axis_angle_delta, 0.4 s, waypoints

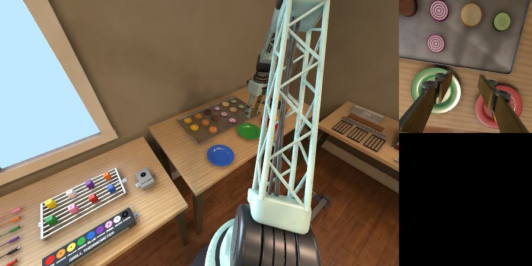R 580 -656 87, 0 -1 -100, 0 -100 1, 67. Camera 47 163 765, 59 -41 -69, -57 -82 0

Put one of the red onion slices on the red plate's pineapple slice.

position: 7.5 9.4 -1.8; rotation: 0.86 -0.49 0.11 0.7
